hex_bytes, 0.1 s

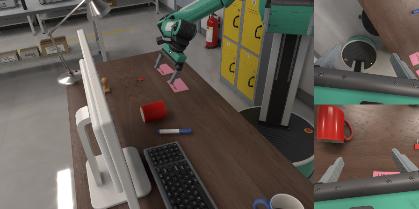R -11 535 1023, -45 89 1, -50 -26 83, 106. L 371 290 786, 0 100 0, -89 0 45, 110. Camera 688, -4 56 83, 100 8 0

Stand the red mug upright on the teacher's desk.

8B671380C7C7859873095800800800800800800000
